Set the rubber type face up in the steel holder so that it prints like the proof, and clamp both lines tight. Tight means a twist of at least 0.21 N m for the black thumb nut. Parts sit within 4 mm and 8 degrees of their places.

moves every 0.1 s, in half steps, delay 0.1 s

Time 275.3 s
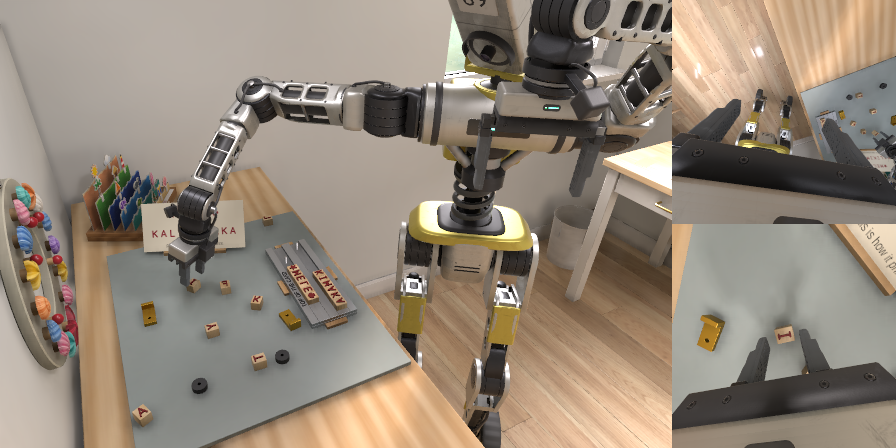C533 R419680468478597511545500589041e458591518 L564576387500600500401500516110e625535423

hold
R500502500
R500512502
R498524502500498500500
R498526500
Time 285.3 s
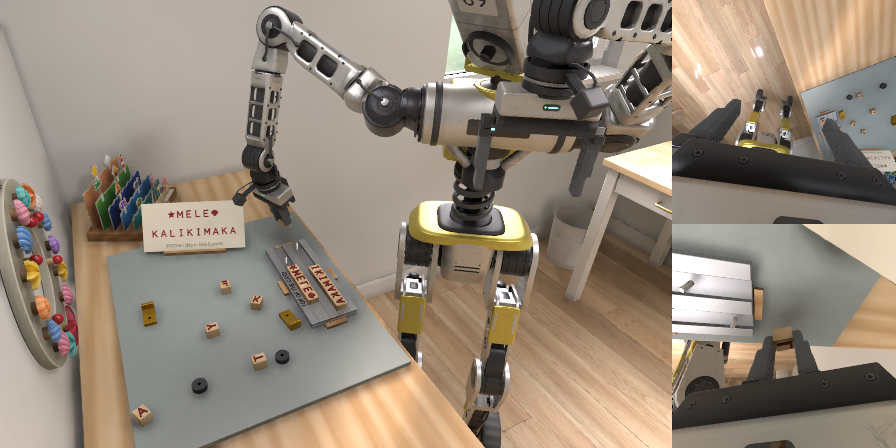C533 R468675520522595521432500573025e472555529 L564576387500600500401500516110e625535423

R534500445500590500500e501506504
R534500443500590500500e503498506
R532500445500590500500e503498504
R532500445500590500500e502494498
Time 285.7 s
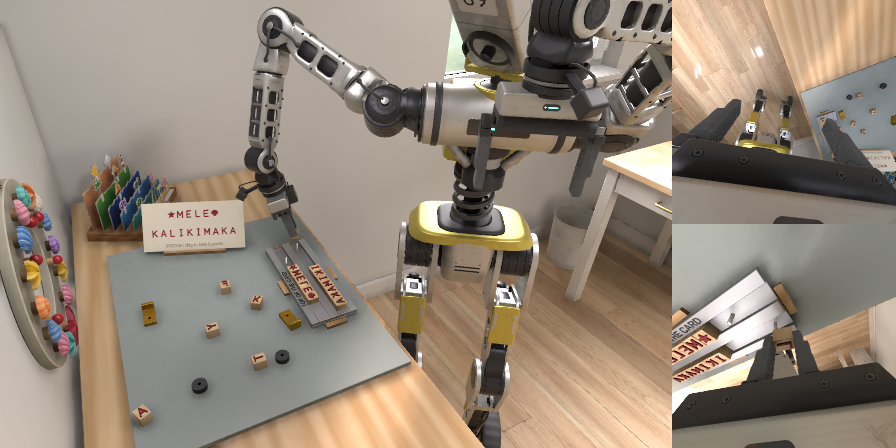C533 R476675508531595502493500600025e472556530 L564576387500600500401500516110e625535423

R530500443500590500500e498490490
R528500444500590500500e494490481
R526500446500590500500
R523500451500582500500
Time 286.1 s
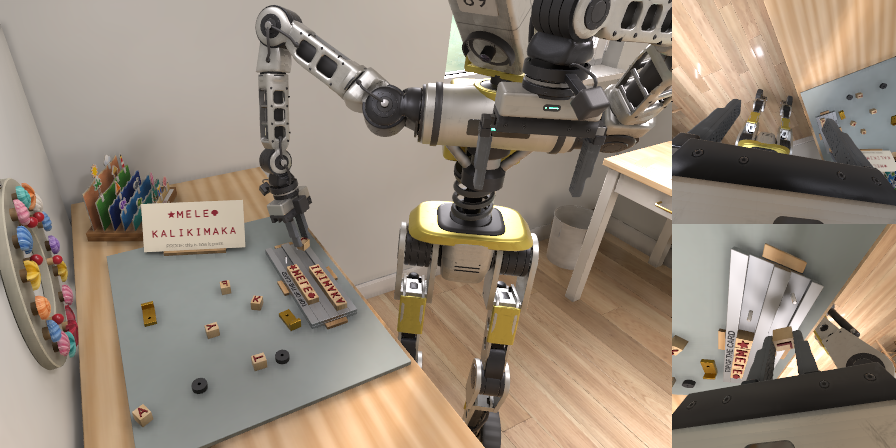C533 R482675495525595483557500582025e471554527 L564576387500600500401500516110e625535423

R520504457500570500500
R515510471498550500500
R509516482498530500500
R504518491500514500500
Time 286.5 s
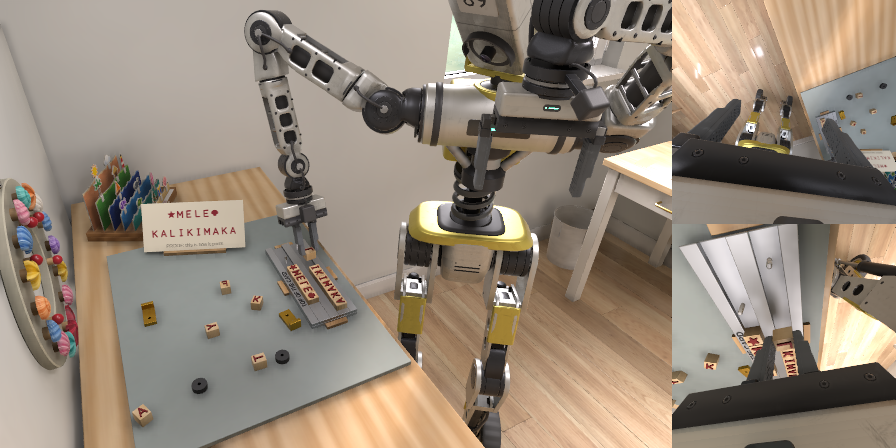C533 R486677488515595473588500548025e467554518 L564576387500600500401500516110e625535423

R501520496
R500514498
R500508500500500500500
hold
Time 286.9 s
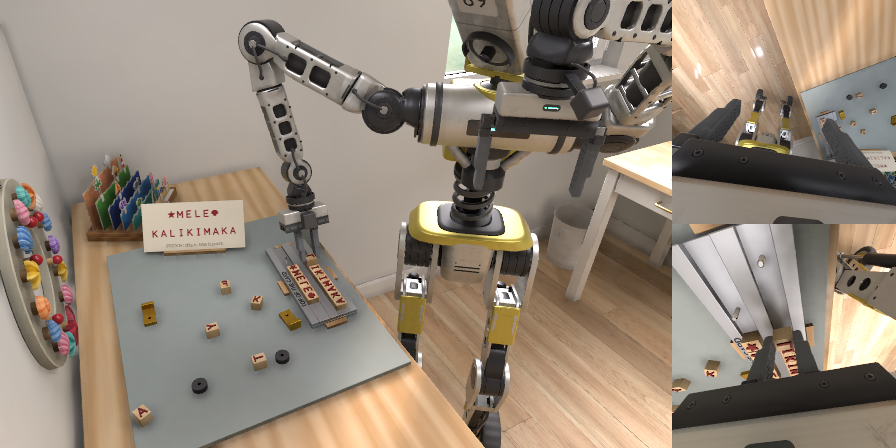C533 R487680487514595472590500544025e463559516 L564576387500600500401500516110e625535423

hold
hold
R502504500
R502506498
R501510496
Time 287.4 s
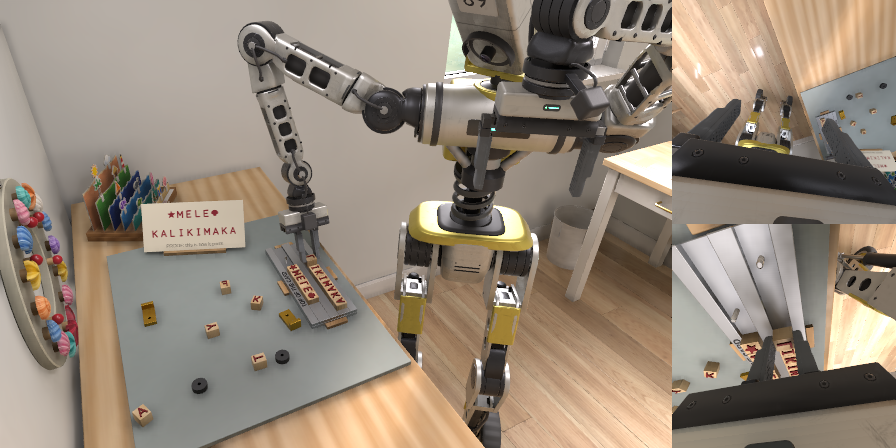C533 R487681487514595472590500544025e463559516 L564576387500600500401500516110e625535423

R503512493
R503512493
R503508493
hold
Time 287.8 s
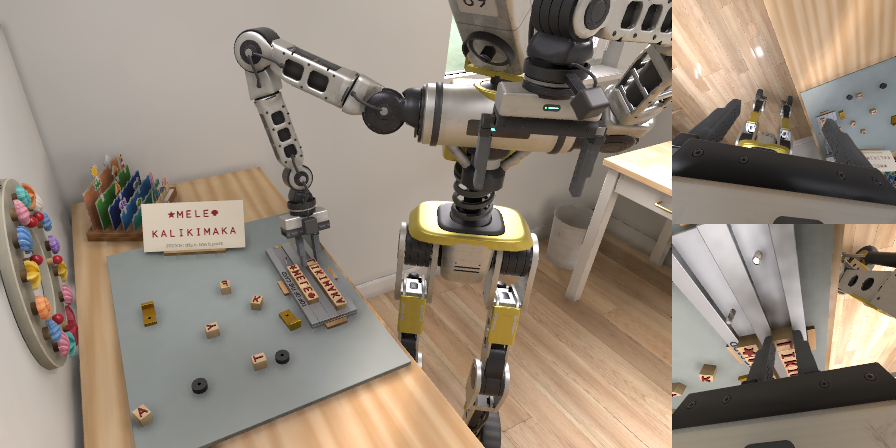C533 R487683485514595472590500544025e461562514 L564576387500600500401500516110e625535423

hold
hold
R500500500500500500513
hold
hold
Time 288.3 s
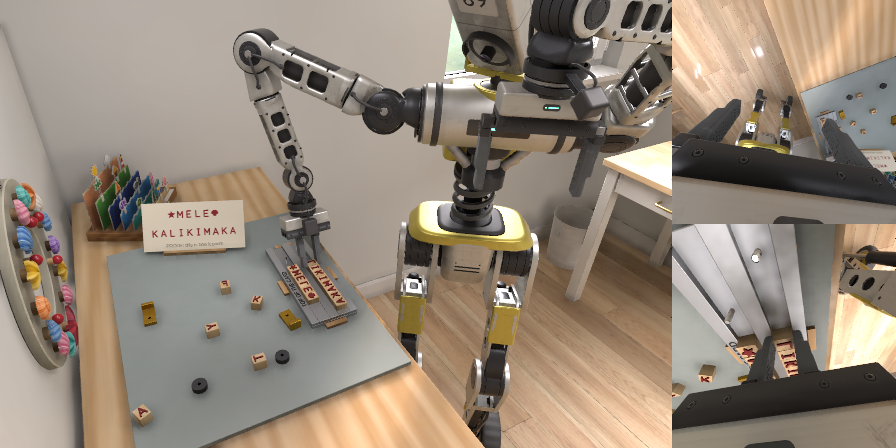C533 R487684485514595473590500544032e461563513 L564576387500600500401500516110e625535423

hold
R500492500
R500480500
R499472496500494500500
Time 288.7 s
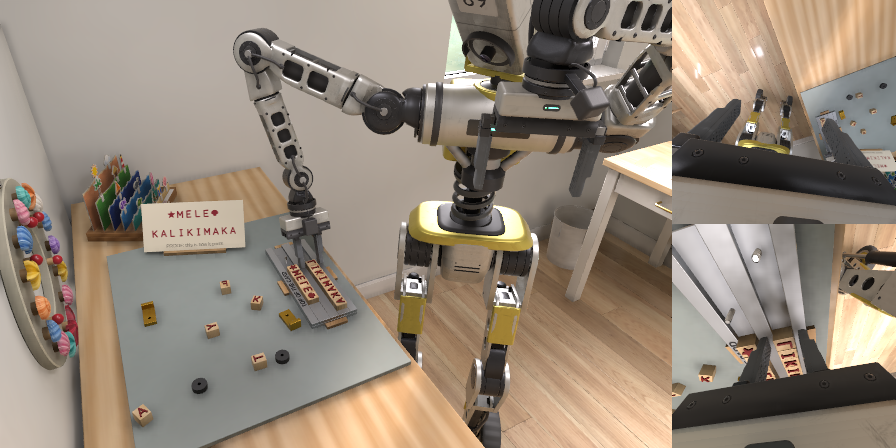C533 R487683485514595473590500544038e461562513 L564576387500600500401500516110e625535423

R494470491500486500500
R488478478500468500503
R479488463498446498500
R472496450498426498500
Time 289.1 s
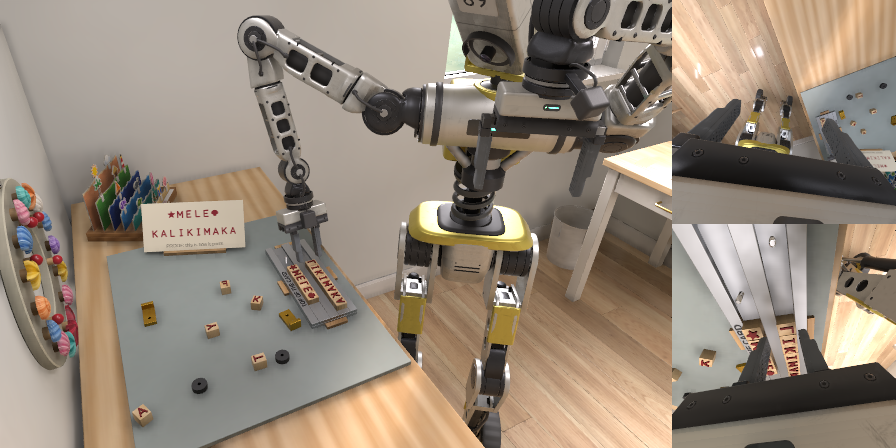C533 R486677483517595474584500555041e463555511 L564576387500600500401500516110e625535423

R465498444498412498500e486514468
R462500440500404498500e481530477
R458500439500402498500e477546486
R458500441500402498500
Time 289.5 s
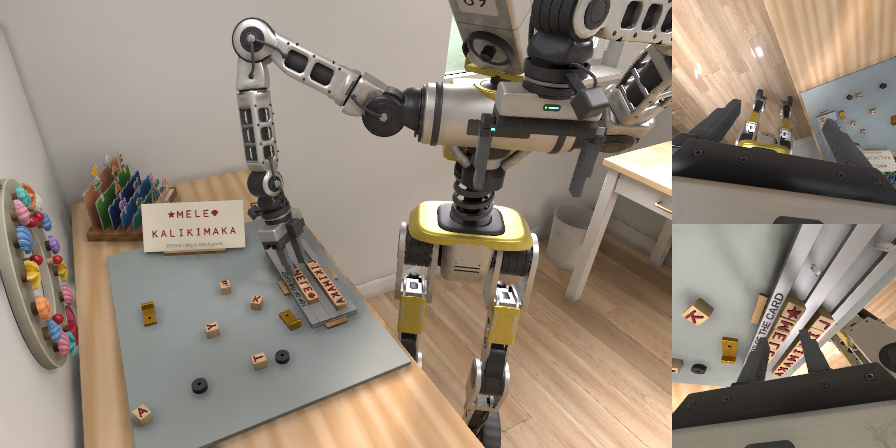C533 R479677471531595489535500594041e461558505 L564576387500600500401500516110e625535423

R458500441500404498500
R456500441502404498500
R454500440502404498500
R452500442502404498500
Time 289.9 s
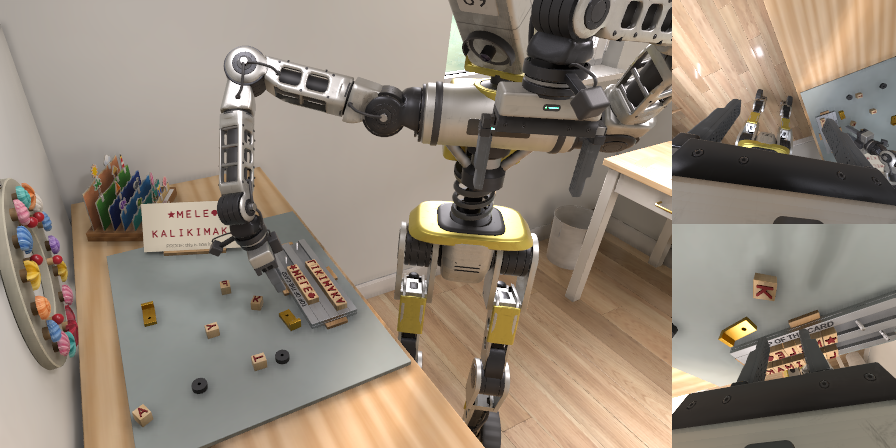C533 R470677458532594513463500593041e455574502 L564576387500600500401500516110e625535423

R452500442502402498500
R449498438504402499500e511630453
R449498436504402501500
R448498433502402502500
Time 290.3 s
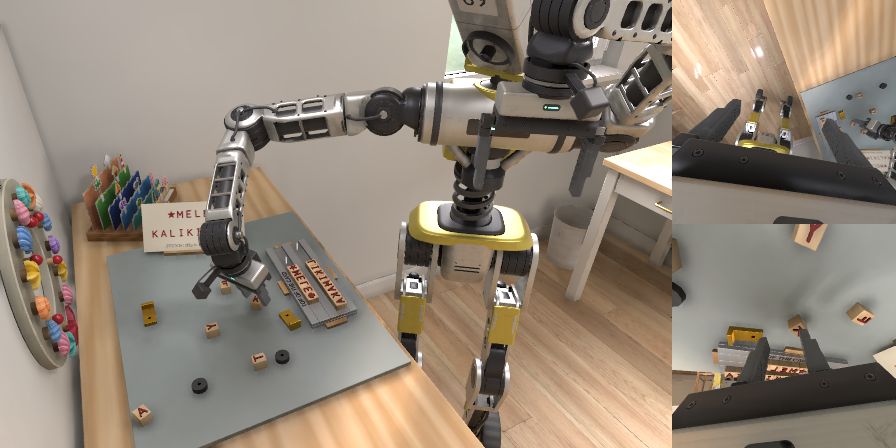C533 R459677445517593533411501545041e455602495 L564576387500600500401500516110e625535423

R448500433502402502500
R448498431502400502500
R448498429502400502500
R447500427502400502500
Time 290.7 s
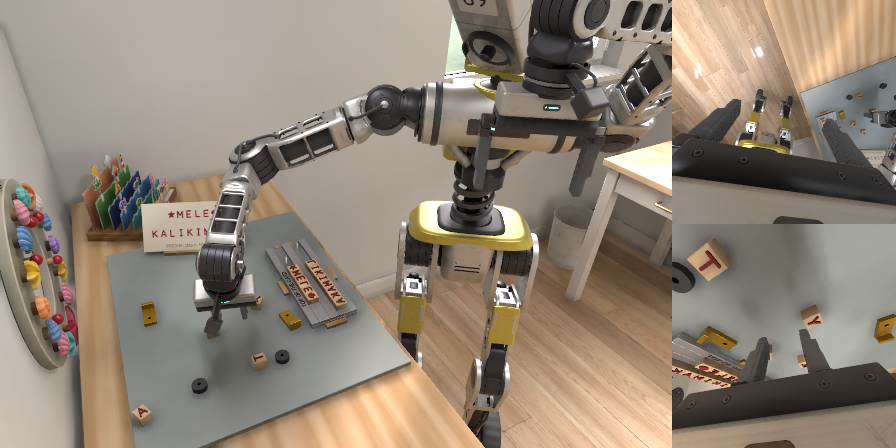C533 R448676430490592537403500474041e459614481 L564576387500600500401500516110e625535423

R447500425500400502500
R446500423501400504500
R448498422501400504500
R452498422500400502500
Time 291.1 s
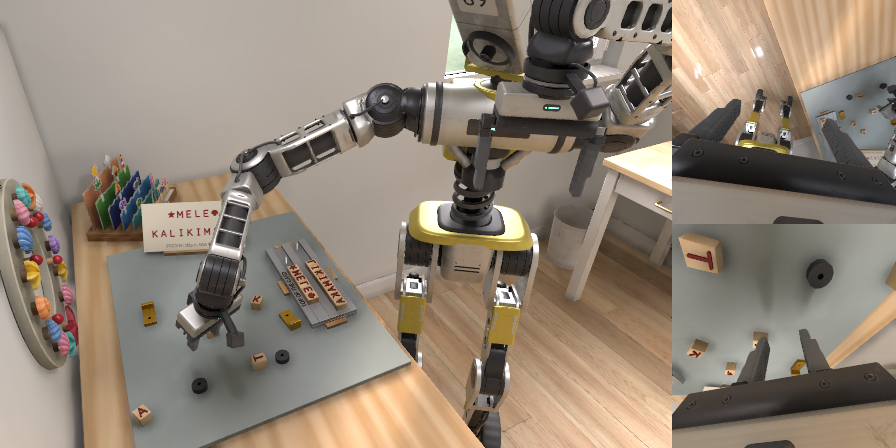C533 R436676414467592522446501416041e461614473 L564576387500600500401500516110e625535423

R454500421498400502500
R456500421498400502500
R456500421498400502500
R461500424496406503500
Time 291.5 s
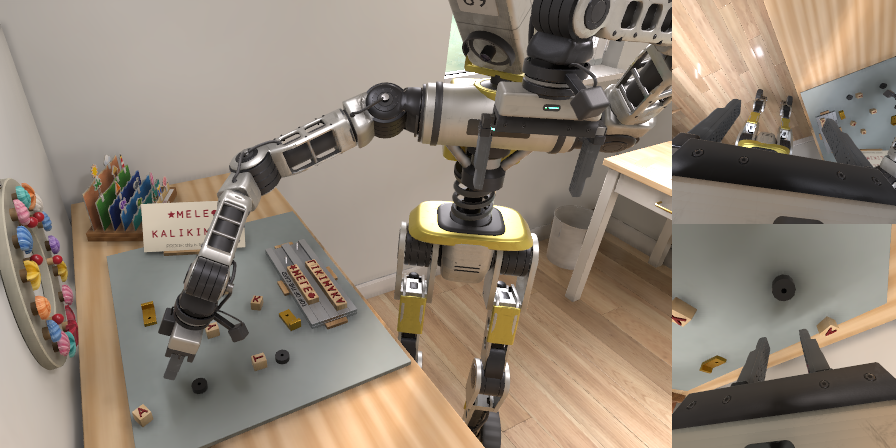C533 R426676398459591494516501401041e461612471 L564576387500600500401500516110e625535423

R467500433496416503500
R476504448496434503500
R483512465496456503500
R490514480498476500500
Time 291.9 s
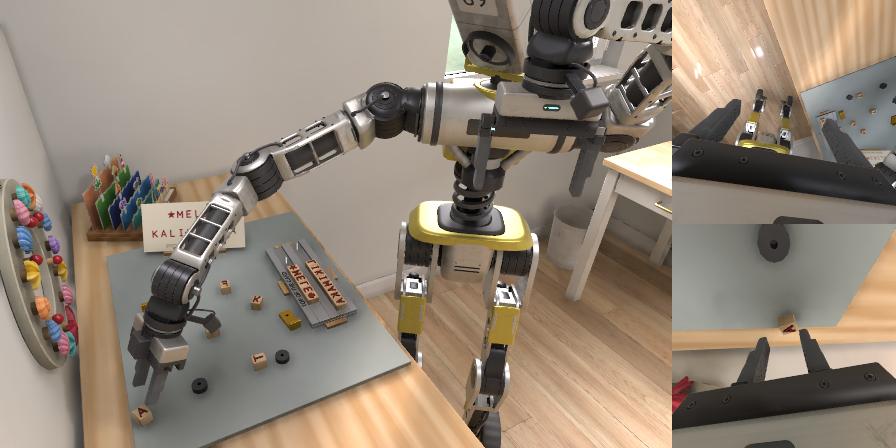C533 R419677384469590470570500428041e463613465 L564576387500600500401500516110e625535423

R496510491498488500500
R499506496
hold
hold
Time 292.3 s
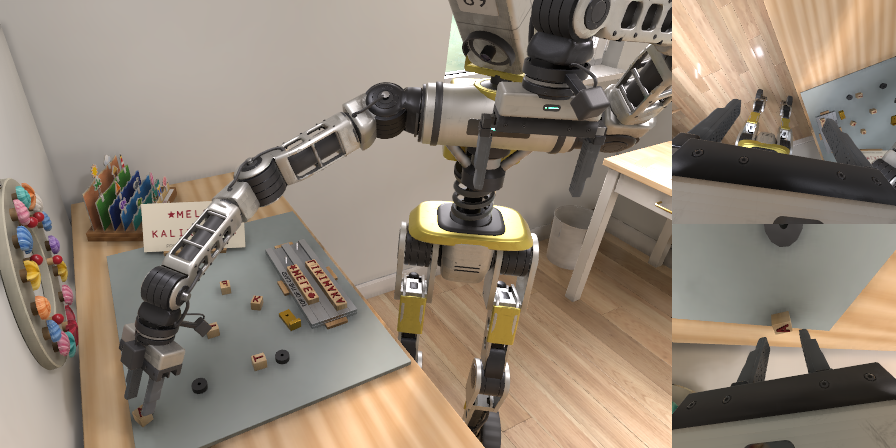C533 R418680381472590466578500437041e464614463 L564576387500600500401500516110e625535423

hold
R501512504
R503526506502502500500
R503528504
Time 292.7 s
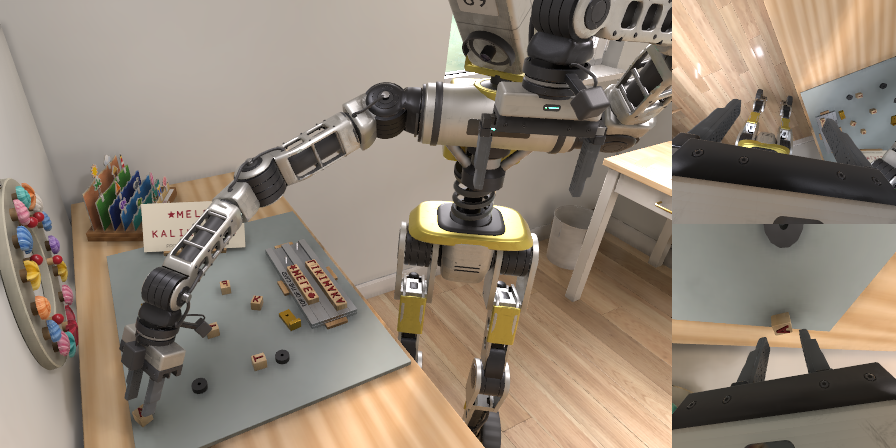C533 R418681381472590466578500437041e464614463 L564576387500600500401500516110e625535423

R502520500
R500510500
R500506500
hold
